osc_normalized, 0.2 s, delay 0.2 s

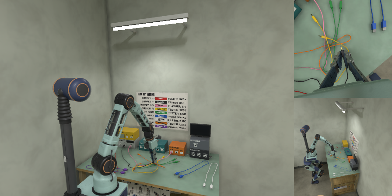R 488 -128 821, 17 -11 -98, -50 -87 1, 10. Base. Camera -755 -580 1510, 92 37 -15, 37 -93 -3

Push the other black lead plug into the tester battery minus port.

[0.229, 0.220, 0.008, 0.005, -0.008, 0.155, 1.00, 0.000, 0.000, 0.000]
